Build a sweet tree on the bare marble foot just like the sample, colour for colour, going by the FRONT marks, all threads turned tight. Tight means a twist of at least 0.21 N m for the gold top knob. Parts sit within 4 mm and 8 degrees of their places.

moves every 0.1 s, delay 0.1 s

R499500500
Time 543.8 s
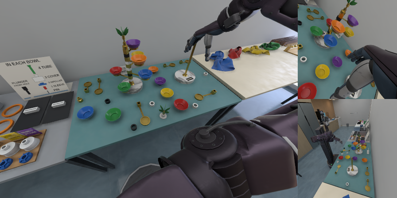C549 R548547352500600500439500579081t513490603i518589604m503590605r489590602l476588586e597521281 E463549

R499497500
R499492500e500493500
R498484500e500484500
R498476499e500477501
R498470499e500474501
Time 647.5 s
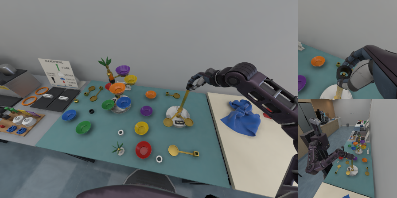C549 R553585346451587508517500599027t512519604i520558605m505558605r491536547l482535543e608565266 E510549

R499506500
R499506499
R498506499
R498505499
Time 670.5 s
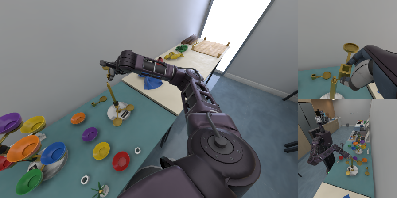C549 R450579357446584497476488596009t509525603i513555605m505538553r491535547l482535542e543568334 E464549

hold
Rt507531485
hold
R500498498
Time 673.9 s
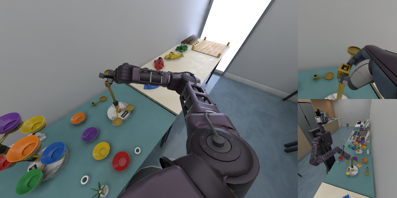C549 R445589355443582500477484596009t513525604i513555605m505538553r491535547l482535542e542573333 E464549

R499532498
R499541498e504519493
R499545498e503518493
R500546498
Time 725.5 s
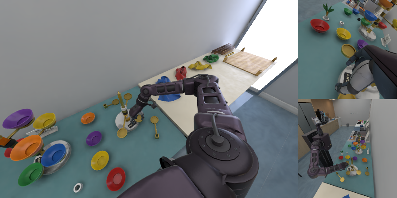C549 R483634323510598481410501457030t513510604i513568605m505536562r492534555l482532550e559571328 E464549

hold
hold
R500499499
hold
hold
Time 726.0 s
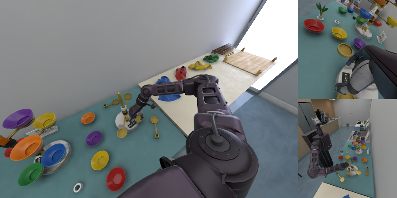C549 R482634323509598481408501460030t513510604i513568605m505536562r492534555l482532550e559571328 E464549

hold
R500499499
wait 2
B498500497
R500500499 B493501486
B485503471
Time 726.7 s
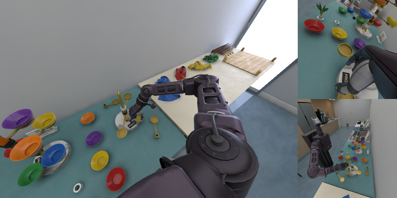C550 R482634323509598481408501460030t513510604i513568605m505536562r492534555l482532550e559570328 E464549

B476505456
B469506444
B464507433
B461508426
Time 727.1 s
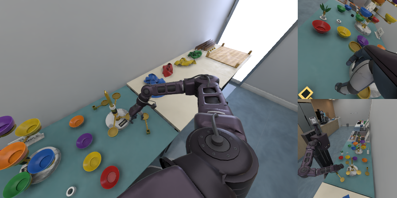C550 R482634323509598481408501460030t513510604i513568605m505536562r492534555l482532550e556570331 E465549

B460509423
B460509424
B461509426
B465508434
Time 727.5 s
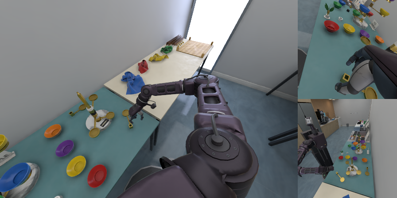C549 R482634323509598481408501460030t513510604i513568605m505536562r492534555l482532550e555571331 E464549

B470506443
B477504457
B484503471
B492501486
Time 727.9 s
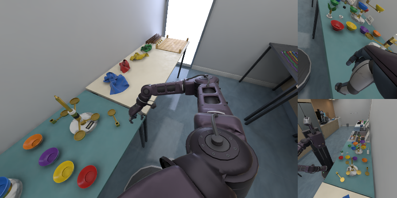C549 R482634324509598481408500460030t513510604i513568605m505536562r492534555l482532550e559571329 E464549

hold
hold
hold
hold
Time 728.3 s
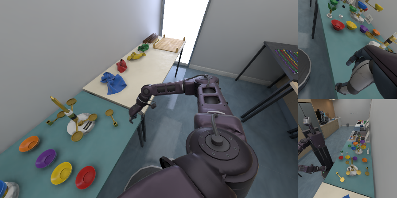C550 R482634323509598481408501460030t513510604i513568605m505536562r492534555l482532550e559571328 E464549

hold
R497499500499503500500t500501500i500499500
R493500502498508500500
R488500505496515500500
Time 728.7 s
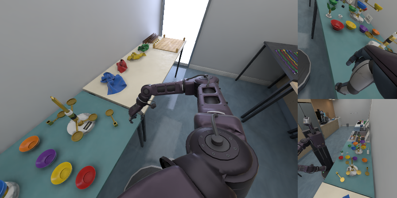C549 R482634324509598480408500462030t513510604i513568605m505536562r492534555l482532550e559571328 E464549

R483500508495521501500
R478500510493527502500
R475500511492531503500
R474500512491534504500
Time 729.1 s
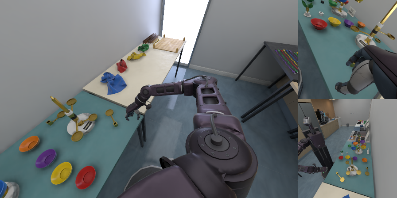C549 R475634327501596471401497489029t513510604i513568605m505536562r492534555l482532550e558572328 E464549

R473500512492535504500
R473501511493535505500
R473502510493535506500
R473507510494534507500
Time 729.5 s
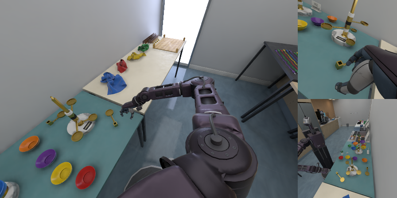C549 R464634331481592465406494533029t513510604i513567605m505536562r492534555l482532550e556573329 E464549

R473512509494534508500
R475518508496532508500
R479522508497529507500
R485520507498522506500
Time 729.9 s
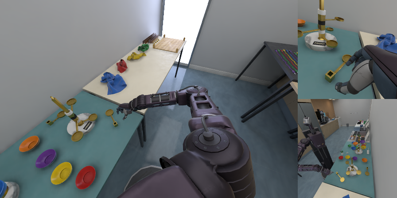C549 R453640335458586472431490572029t513510604i513567605m505536562r492534555l482532550e553588324 E464549

R490516504499515504500
R495510502500508502500
hold
hold
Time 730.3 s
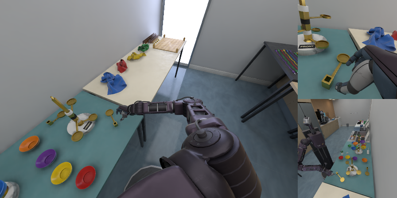C549 R451644337451584477442488580029t513510604i513567605m505536562r492534555l482532550e551596319 E464549

hold
hold
R497504498t500504500i500496500
R495509496t501516498i501485498m500500498r500500499l500501498
R490517492501501500500t500506500i500495500m500501500r500499500l500500499
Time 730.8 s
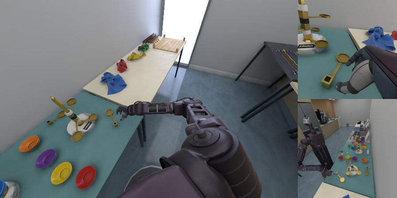C549 R450645337451584477442488581025t513513604i513565605m505536562r492534555l482532550e551597319 E464549

R487523490t501517497i502484497m500500498r500500498l500500498
R486527489t499495501i499506501m500500501r500500501l501500501
R486526490i499507501r500500501
R489521491
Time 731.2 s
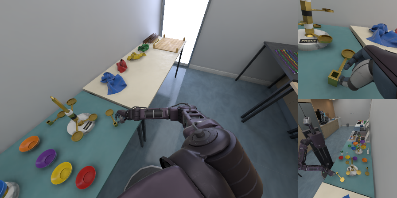C549 R446653334451584478443488581012t513522603i513557605m505536561r492534555l482533549e546603315 E464549

R491517492
R494511494
R496507496
R498503498e498500501
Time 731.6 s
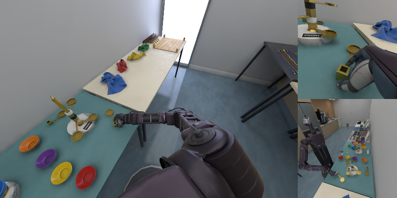C549 R443659331451584478443488581022t512516604i512563605m505536562r492534556l482533550e542608312 E464549

hold
hold
hold
Rt500505500i500495500
hold
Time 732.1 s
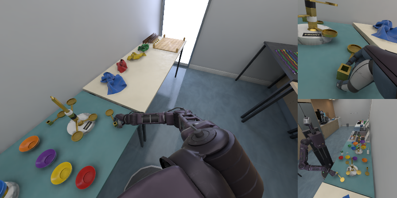C549 R443660331451584478443487581022t512515604i512563605m505536562r492534556l482533550e542607312 E464549

Ri500495500
Rt500504500i500495500
Ri500495500
Rt500504500i500495500
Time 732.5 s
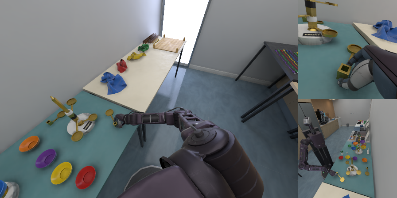C549 R443660331451584478443487581014t512521604i513557605m505536562r492534556l482533550e542607312 E464549

Rt501500500i500498500
Rt501513496i502486495m500500499r500500499l500500499
Rt503526490i505474488m500500497r500500497l500500498
Rt504534484i507467482
Rm500500497l501500498
Rt504534484m500500497r500500498l501500498
Rt504533484i507467482r500500498
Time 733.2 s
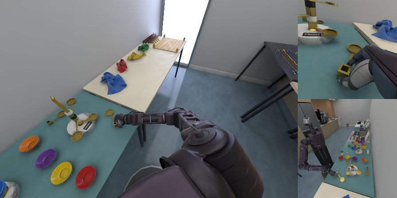C549 R443660331451584478443488581009t513524604i513554605m506537559r492534553l483533548e542607312 E464549

Rm500500497r500500498l500500498
hold
Rm500500497r500500498l500500498
R499497500
R500493500
R500484500m500501499r500501498l500501499
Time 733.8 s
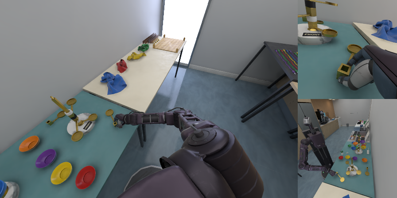C549 R443660331451584478443488581009t513524604i513554605m506537554r492533550l482533545e542607312 E464549

R500474499
R501461501501498500500
R503450502501496500500
R505439504500493500500
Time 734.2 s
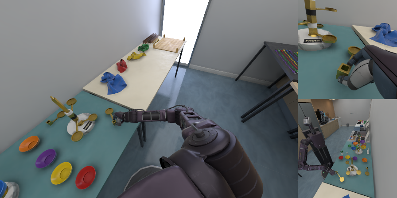C549 R443652331451584478442488581009t514524604i513554605m506537553r492534548l482534544e543604315 E464549

R506433505500490500500e513453530
R507428507500488501500e513445530
R509426508500487501500
R509424508500486500500t501532484r499501499l500501499
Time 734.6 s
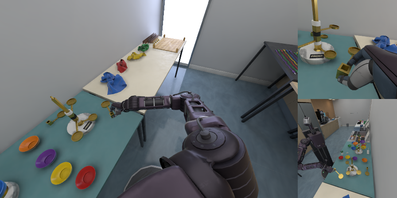C549 R445628333454584473434488574009t514525604i513555605m506538553r492534548l482534544e548589325 E464549

R509423507500486500500
R508424507500486500500
R508424507500487501500
R508428507500487501500
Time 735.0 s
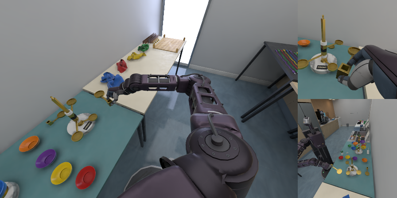C549 R449601336459584465422488562009t514525604i513555605m506538553r491535547l482535543e552570331 E464549

R507434506500488501500
R506446505500490501500
R504461504500493501500
R502477502t500532485i507465481r500501500
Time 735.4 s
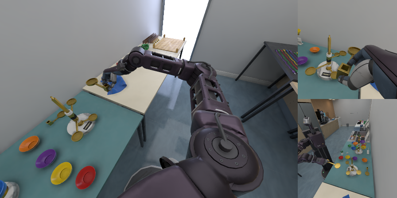C549 R452577338465584459414488549009t514525604i513555605m506538553r491535547l482535543e551560333 E464549

R500489500501498500500
hold
hold
R500499499
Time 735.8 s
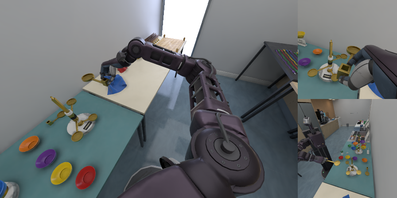C549 R452571339466584458412488546009t512525604i513555605m506538553r491536547l482535543e550558333 E464549

B500500501
B504500508
R500499498500500501500 B512499521
Rt506531485 B520498536
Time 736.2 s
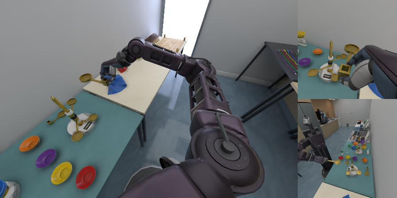C549 R452571339466584458412488546009t510525603i513555605m506538553r491536547l482535543e550558334 E464549

B528498551
B534498562
B539498570
B542498576
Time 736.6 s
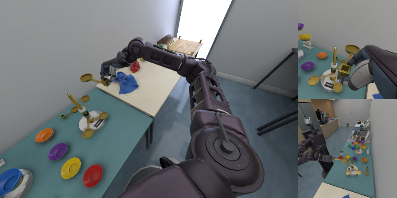C549 R452571339466584458412487546009t511525604i513555605m506538553r491536547l482535543e550558334 E464549

B543498578
B541498576
B538498569
B533498561
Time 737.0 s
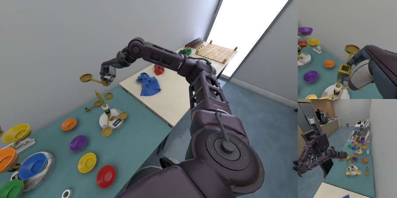C550 R452572339466584458412488546009t511525604i513555605m506538553r491536547l482535543e550558333 E464549

B527498549
B519499536
B511499520
hold
